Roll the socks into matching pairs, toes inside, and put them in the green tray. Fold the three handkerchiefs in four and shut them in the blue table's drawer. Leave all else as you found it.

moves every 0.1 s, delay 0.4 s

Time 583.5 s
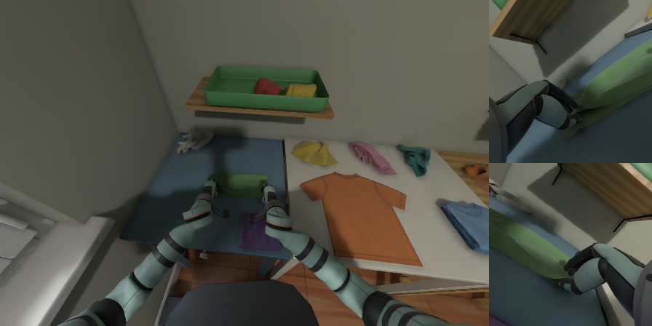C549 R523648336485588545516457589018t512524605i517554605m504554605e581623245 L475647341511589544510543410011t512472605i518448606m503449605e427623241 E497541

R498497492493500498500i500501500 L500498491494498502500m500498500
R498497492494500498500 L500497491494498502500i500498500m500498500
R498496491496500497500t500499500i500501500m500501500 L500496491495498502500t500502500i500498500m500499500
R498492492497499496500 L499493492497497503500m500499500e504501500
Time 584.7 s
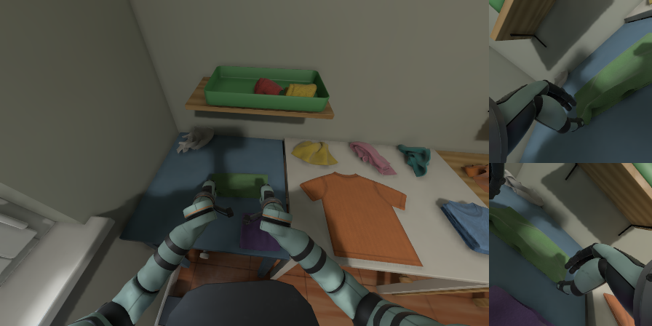C549 R521638328495595531507469595025t512521605i518558605m504558605e576624245 L473638332498595531515531406025t512479604i518442606m503442605e432624242 E497541

hold
hold
Le509503495
Le518505489
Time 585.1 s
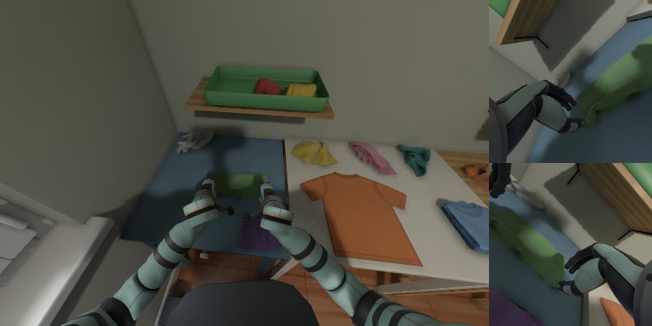C549 R520636328496595531505469595025t512521605i518558605m504558605e576624246 L473636332496595530515530406025t512479604i518442606m503442605e432624243 E497541

Le516503491
hold
hold
R498498500500499500500t500499500m500501500 L499498500501499500500t500501500i500499500
R497497501499496500500t500498500i500501500m500502500 L497497501m500499500e494499505
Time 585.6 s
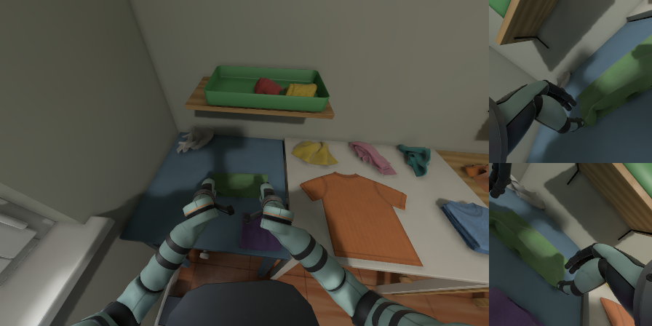C549 R521636328496595531505469595025t512521605i518558605m504558605e576624246 L473636332496595530515530406025t512479604i518442606m503442605e437625239 E497541

R496495502498493499500 L495496501500499500500e490498507
R495493503498490499500t501498500i500502500m500502500 L493495502500499500500t501501500i500499500e491497507
R493492504498487499500t501498500i500502500 L492493503501498500500e491497507
R491492505497486499500t500498500i500502500m500502500 L491492504501498500500t500502500m500499500e492497507
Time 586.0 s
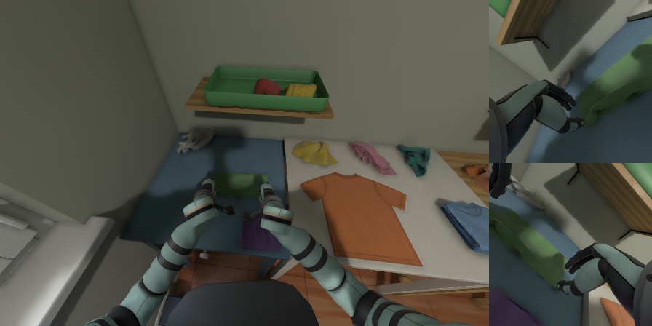C549 R520636328495595531503469595026t512520605i518558605m504558605e576624247 L473636332496595531516531406025t512479604i518442606m503442605e436625240 E497541

R490492506497484498500t500497500i500502500m500502500 L490492504501498501500t500501500e494498506
R489491506497482498500i500502500m500502500 L489491505501497501500t500501500i500499500m500499500e496498505
R488492507497482498500t500497500i500503500m500502500 L489491505501497500500t500501500m500499500
R488492507497483498500m500502500 L489492505501498500500m500499500
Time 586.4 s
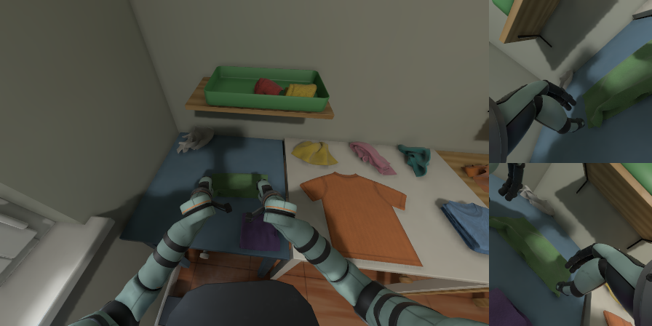C549 R517634330492596526487473595030t513518605i518560605m504561605e580621254 L469634334495595531518532407027t513480604i518441606m503441605e432624243 E497541

R488494506497483498500t500498500i500503500m500503500 L489492504501498500500
R487495506498484497500t500498500 L490492504501498500500t500501500i500499500m500499500
R487497507498485497500t500498500i500502500m500502500 L492493504501498501500
R486498507498485498500t500498500m500502500 L492493505t500501500
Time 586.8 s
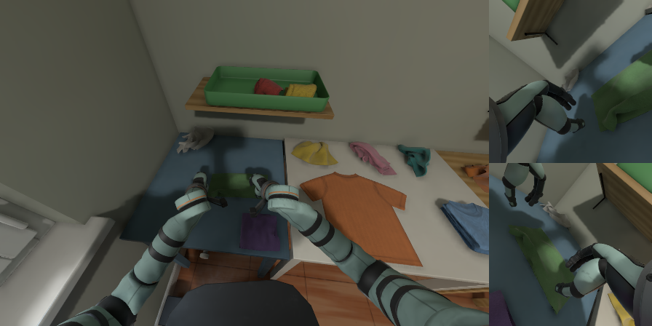C549 R512631333490598520462478590035t513516605i518563605m504563605e584616265 L465631336493594532521533408029t513481604i518440606m503440605e431623244 E497541

R484499507499485498500t500498500i500502500 L492493505501499500500
R483500508499485497500t500498500i500502500m500502500 L492493505501498500500t500501500i500499500m500499500
R481501509499484496500t500497500i500502500m500502500 L491492506501498500500
R479501509499483496500i500502500 L492493507501499500500t500501500
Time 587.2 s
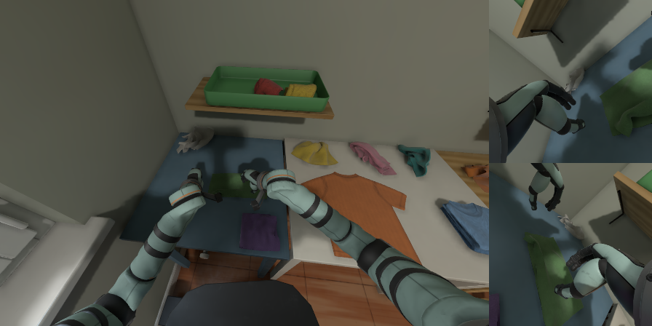C549 R506630336490599514440483578040t512514605i518566605m504566605e584610275 L460628339492594533523534409031t513482604i518439606m503439605e430623246 E497541

R478501510500483497500t500497500i500502500m500502500 L492493507501499500500
R478502510500483497500i500502500m500502500 L491492507501498501500
R479503509500484496500t500498500i500502500m500502500 L492493506
R478502509501485497500t500498500i500502500m500502500 L492493506501499500500t500501500i500499500m500499500
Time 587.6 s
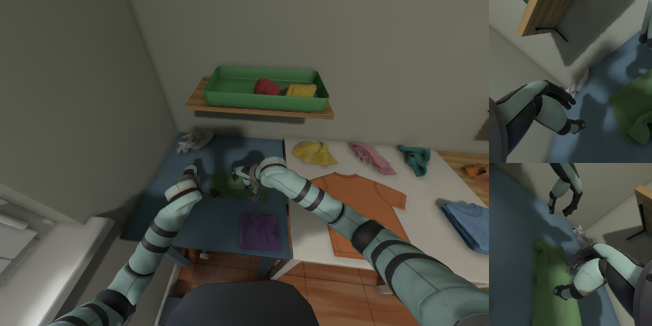C549 R498631340493599510422488562044t512511605i518568605m504568605e580603285 L457625342491594534525535410033t512483604i518438606m503438605e429622248 E497541

R479502509501485497500i500502500m500502500 L493493506501499500500
R480502508501486497500t500498500i500502500m500502500 L494493506
R482502507502487497500 L494494506501499500500
R484502506502488498500 L495495505
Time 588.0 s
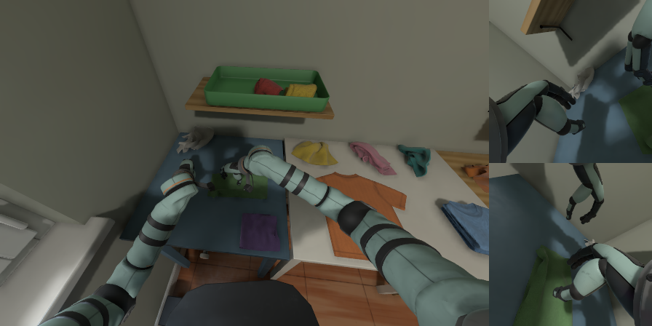C549 R489633344496600508409493540049t512509605i518570605m504570605e570596292 L453623345490593535527536411033t512483604i518438606m503438605e429621250 E497541

R486502505501490498500t501499500i500501500m500501500 L496495504500499500500e496497507
R489501504501493498500 L497495503
R493500503501495499500 L498496501
R496499501501497500500 L499497500
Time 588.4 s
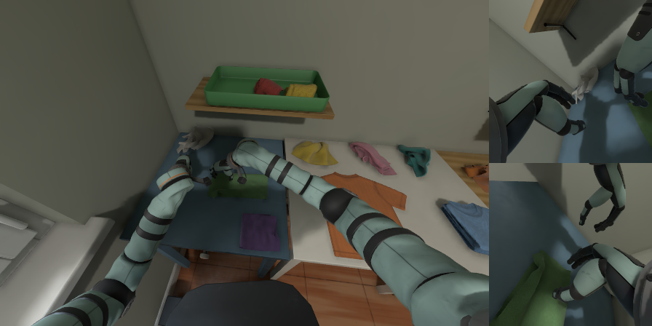C549 R481634348499600509403497522052t512507605i518572605m504572605e562592296 L450621348490593535528537411035t512484604i518437606m503437605e428620252 E497541

hold
hold
hold
hold
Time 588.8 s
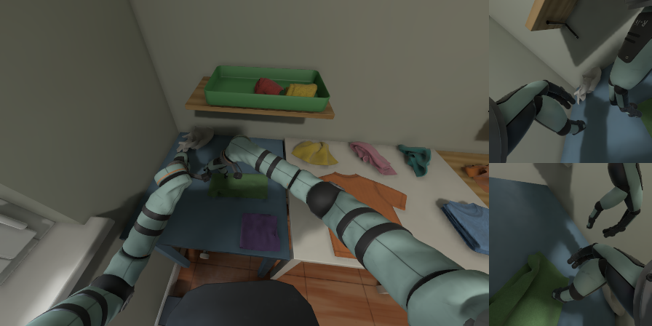C549 R476636350500599510400499509054t513506605i518572605m504572605e553589298 L449620349490593535529537411035t512484604i518437606m503437605e427619254 E497541

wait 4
R499503500499499499500t500501500i500499500m500499500
R496508500498498499500t500502500i500497500m500497500
R493512500498498500500t500503500i500498500m500499500
R492515500498498499500t500509500i500494500m500497500
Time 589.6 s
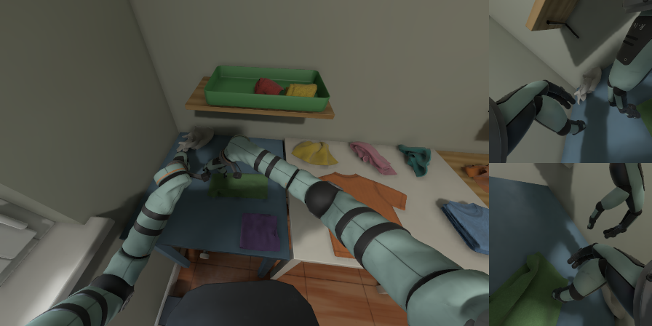C549 R475636350500599511400499509054t513506605i518572605m504573605e553589298 L449619349490593535529537412035t512484604i518437606m503437605e427619254 E497541

R493515499498499499500t500503500i500497500m500497500
R496513499498499500500t500506500i500495500
R499510499t500498500i500501500
R500507498499500500500i500501500
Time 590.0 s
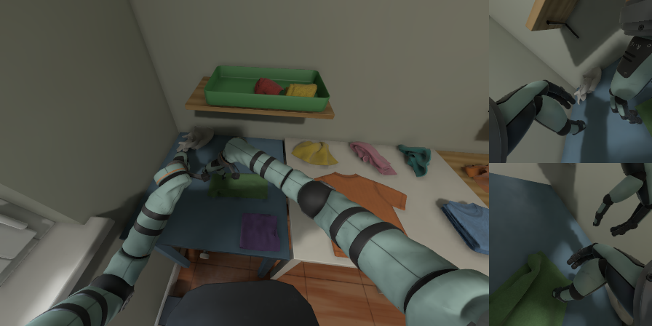C549 R473642351501600507400501506048t513510605i518570605m504571605e545587297 L449620349489593535529537412035t512484604i518437606m503437605e427619254 E497541

R501506499
R501505499
R501503498500500499500
R501500498
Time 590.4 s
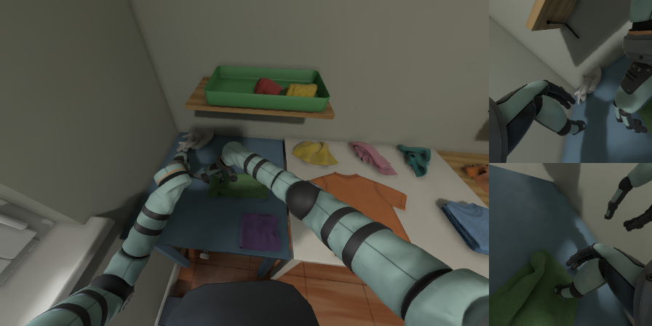C549 R471647351501600504400501505044t513512605i518567605m504568605e539586296 L449619349490593535529537412035t512484604i518437606m503437605e427619254 E497541

hold
R501498499
hold
R501498498
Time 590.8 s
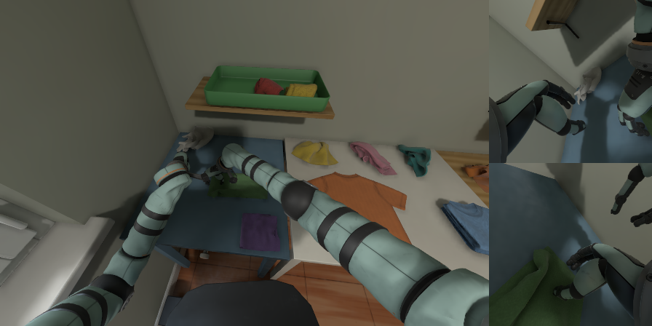C549 R471650351502600504400502505045t513511605i518568605m504568605e537585295 L449620349490593535529537412035t512484604i518437606m503437605e427619254 E497541

Rt500501500i500499500
Re500496502
hold
R501498498t500505500i500497500m500498500
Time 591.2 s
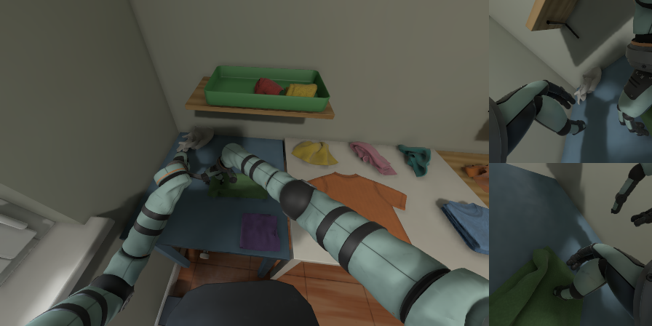C549 R471650351502600504400502505045t513511605i518568605m504568605e536584295 L449620349490593535529537412035t512484604i518437606m503437605e427619254 E497541

R500498498t500511498i500493499m500496499
R499498498t501517497i500489499m500493499
R499498498t501521495i500485497m500491498
R499498498t501517496i500488498m500492499
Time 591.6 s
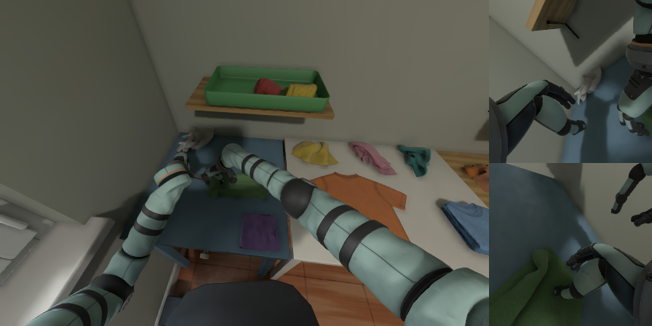C549 R471650351502600504400502505043t513512605i518567605m504568605e536583296 L449620349490593535529537412035t512484604i518437606m503437605e427619254 E497541

R499498498500500499500t499492502i500503501m500499501e493492501
Ri500508502e492491501
R500497499t499487503i500506502m500501501
R499497497t500495501i500503501
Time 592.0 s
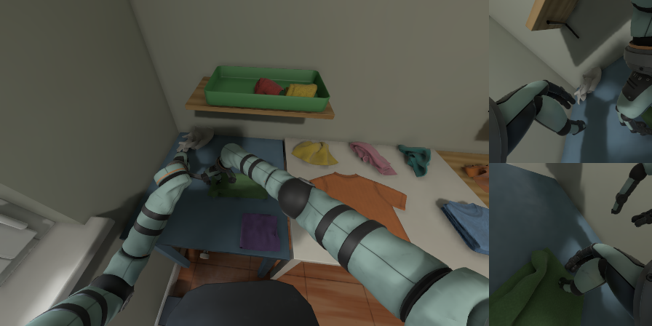C549 R470650351502600504400502505011t514532601i518553603m504559604e534582296 L449620349490593535529537412035t512484604i518437606m503437605e427619254 E497541

R499498497t500501501i500499501m500497500
R500498498t500505500i500498500m500499500
R500498497500500499500t501513497i500493498m500496499
Rt500501500i500499500m500499500
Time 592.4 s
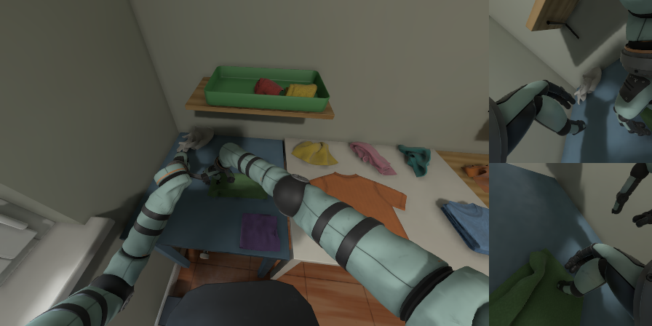C549 R469650351503600504400503505026t513520604i518559605m504559605e531580296 L449620349490593535529537412035t512484604i518437606m503437605e427619254 E497541

R501498497500500500500t500497500i500501500
hold
Rt500496501i500503501e500497502
Ri500503501
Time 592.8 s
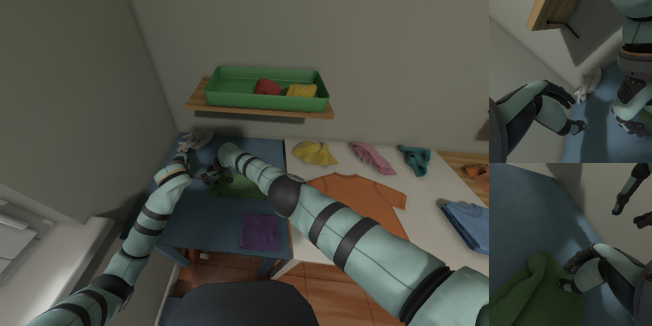C549 R469650351504600503400504505015t513528603i518554604m504556605e528578295 L449620349490593535529537412035t512484604i518437606m503437605e427619254 E497541

Ri500501500
Rt500503500i500498500m500499500
R502498498t500501500
R501498498t500501500i500499500m499500500
